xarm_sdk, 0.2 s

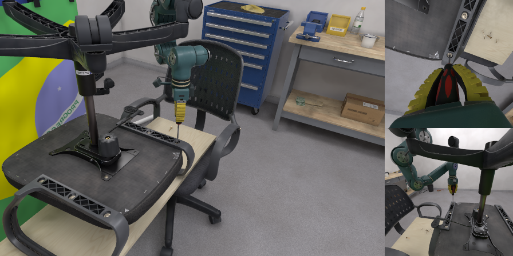R 117 -161 881, 0 1 -100, -57 82 1, 16. Base. Camera 529 -955 1425, -34 76 -55, 89 45 7
arm.set_servo_cartesian([117.2, -161.2, 880.7, 179.6, 0.5, -145.0])
arm.set_gripper_position(152)
base.move(0.0, 0.0, 0.0)

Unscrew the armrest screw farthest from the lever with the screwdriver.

arm.set_servo_cartesian([114.4, -160.7, 865.7, 180.1, 0.0, -134.5])
arm.set_gripper_position(30)
base.move(0.0, -0.1, 0.0)
